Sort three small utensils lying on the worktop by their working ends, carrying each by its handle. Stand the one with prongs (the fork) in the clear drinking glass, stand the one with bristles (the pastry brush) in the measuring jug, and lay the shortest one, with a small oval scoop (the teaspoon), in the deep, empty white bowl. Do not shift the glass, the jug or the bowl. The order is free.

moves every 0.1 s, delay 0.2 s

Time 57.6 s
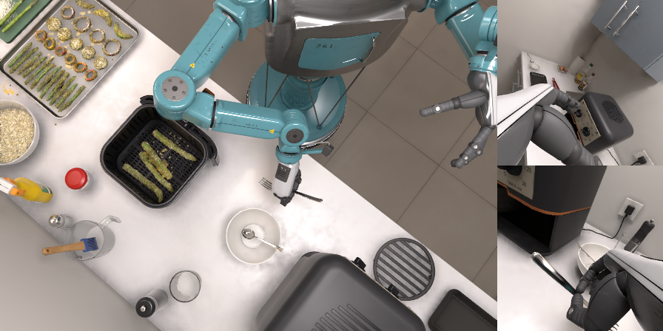C580 R530785281530594482448500415000t518536607i519553608m507544567e458729330 L591697297419526447441474577096t515512623i521394624m504394625e652740335

R472465470497505496500e486493513
R466475464497506496500e485499512
R463484461497506496500e489502509
R462491459496506496500t500503498e491505506
R461495458496506496500e493505504
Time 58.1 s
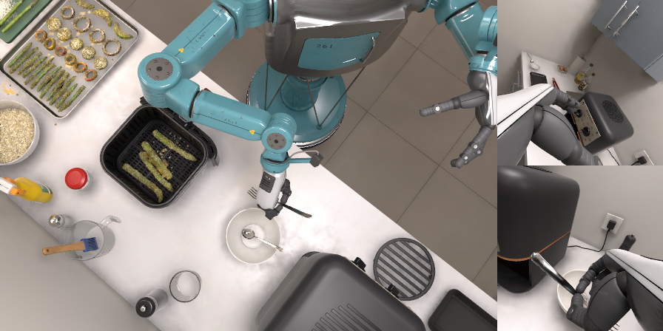C580 R518764269534591475441500420000t518536607i519553608m507544567e452724336 L591697297419526447441474577096t515512623i521394624m504394625e652740335

R461497458496506496500t500504498i500497499m500500499
R461497459496506496500m500501498
R461498459495506497500
R461499458495507497500
R462500459496506497500m500500499
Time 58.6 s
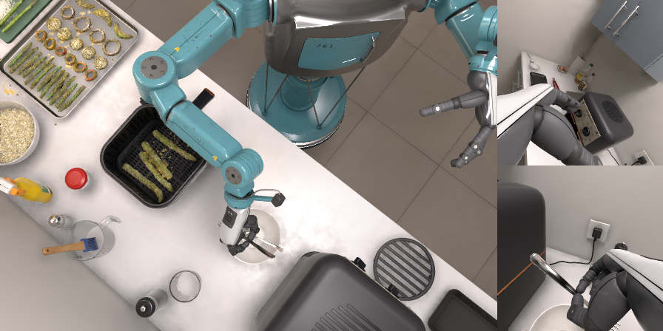C580 R500761249538587467433501425000t518536606i519553608m507544567e450726337 L591697297419526447441474577096t515512623i521394624m504394625e652740335

R465500461496505497500
R468500464496505497500e516501487
R472500468497504498500e519501485
R476499472497504499500
R480501476497503499500
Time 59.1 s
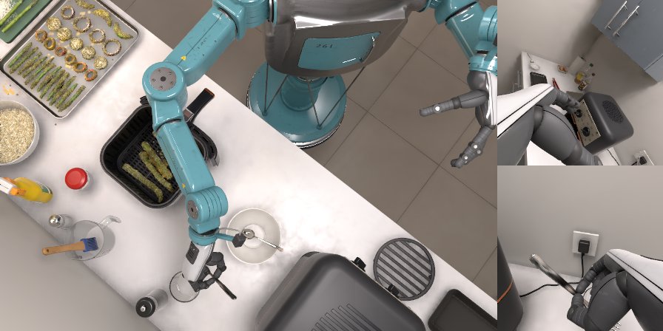C580 R479760225539582458426501433000t517536607i519553608m507545565e455729332 L591697297419526447441474577096t515512623i521394624m504394625e652740335

R484500480498502499500
R487501485
R492500490499501500500
R496501495
hold
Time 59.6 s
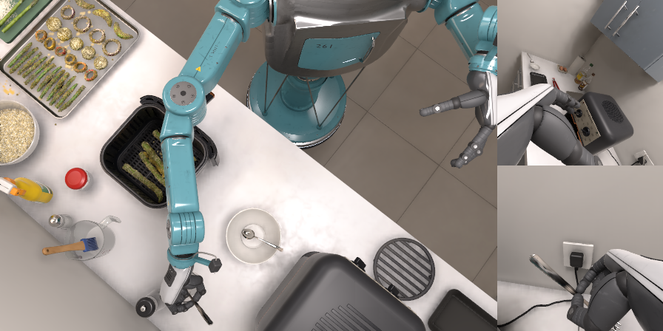C580 R468759214539579454423501436000t517536607i519553608m507545565e466731325 L591697297419526447441474577096t515512623i521394624m504394625e652740335

hold
hold
R501501500498501499500
R502502500497501498500
R502502500496500497500
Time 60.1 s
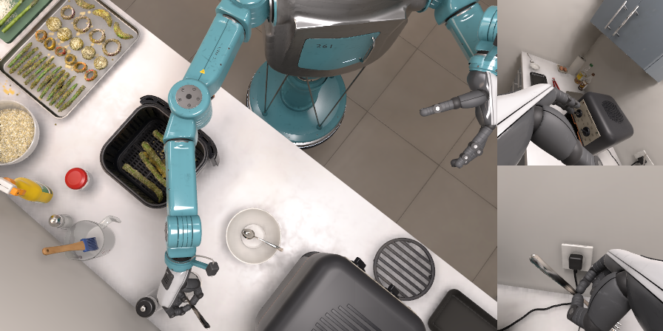C580 R467759212539579452423500437000t517536607i519553608m507545565e468731324 L591697297419526447441474577096t515512623i521394624m504394625e652740335

R502502500495499496500
R501503500495500495500
R501503501494500494500
R500503502492500494500
R499504504491500494500
